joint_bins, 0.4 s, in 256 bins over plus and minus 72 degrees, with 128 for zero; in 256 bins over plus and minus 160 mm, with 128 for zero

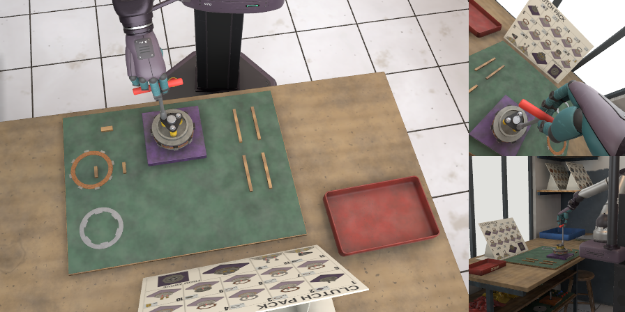R joints 94 37 84 114 -31 32 -16, 473 -134 1061, 0 0 -100, 97 26 0, 8, tips 15 35 124, 24 57 125, 7 58 125, -10 43 56, -22 42 51. Torso joints 707. Base. Camera 1056 -9 1949, -42 4 -90, 0 100 4

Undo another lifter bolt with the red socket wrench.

131 127 133 125 130 133 127 0 128 128 128 128 128 128 128 128 128 128 128 128 128 128 128 128 128 128 128
